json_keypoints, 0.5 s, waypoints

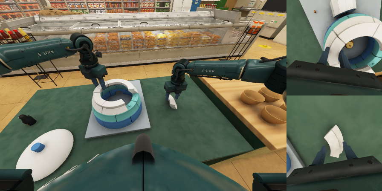R 509 -175 48, 0 0 -100, 21 -98 0, 54. L 495 226 152, 0 -1 -100, -35 -94 1, 32. Base. Head 0 46. Camera 110 0 480, 70 0 -72, 0 -100 0
{"right": {"points": [509.1, -175.1, 168.0, 501.0, -138.9, 48.1, 516.8, -211.2, 48.0]}, "left": {"points": [494.7, 226.6, 272.4, 485.9, 201.4, 152.5, 504.1, 250.1, 152.2]}, "base": [0.0, 0.0, 0.000], "head": [0.000, 0.799]}

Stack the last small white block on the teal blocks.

{"right": {"points": [508.9, -175.1, 159.7, 501.1, -139.0, 39.7, 516.9, -211.3, 39.7]}, "left": {"points": [494.4, 226.5, 268.4, 491.2, 216.1, 148.4, 498.3, 235.0, 148.3]}, "base": [0.0, -0.1, 0.000]}
